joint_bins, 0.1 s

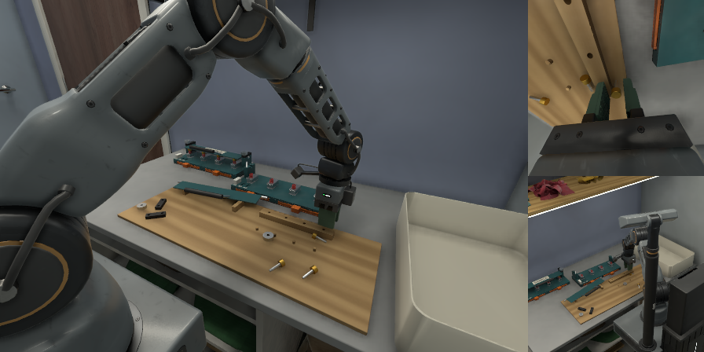R joints 24 41 92 0 47 -111, 518 -207 46, 0 0 -100, 100 -6 0, 25. Torso joints 439. Base. Camera 11 -287 377, 81 42 -41, 46 -89 1

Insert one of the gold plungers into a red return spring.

128 127 129 128 127 128 26 128 128 128 128
